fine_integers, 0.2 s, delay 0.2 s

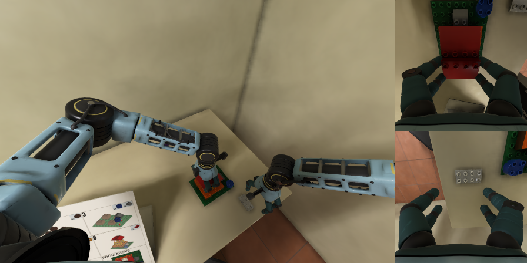R 401 -160 71, 0 0 -100, 76 65 0, 76, tips 19 -46 131, 19 46 131, -19 47 131, -19 -46 131. L 409 58 96, 0 0 -100, -70 -71 0, 58, tips 19 36 131, 19 -38 131, -19 -38 131, -19 37 131. Base. Head 14 49. Camera 130 18 707, 64 16 -75, 24 -97 0
40088,-16027,7120,-13103,-28537,-57,7636,1869,-4608,13060,1857,4648,13080,-1857,4661,13114,-1857,-4627,13107,40940,5813,9562,-29046,11942,9,5795,1857,3609,13075,1857,-3806,13093,-1857,-3770,13091,-1857,3652,13100,0,0,0,2432,8469

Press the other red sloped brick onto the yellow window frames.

40075,-16040,7116,-13103,-28538,-52,7596,1868,-4638,13060,1857,4642,13079,-1857,4648,13111,-1857,-4721,13097,40983,5847,8804,-29047,11928,-18,4294,1857,2232,12885,1857,-1744,12711,-1857,-1710,12714,-1857,1676,12721,1,7,-3,2424,8469
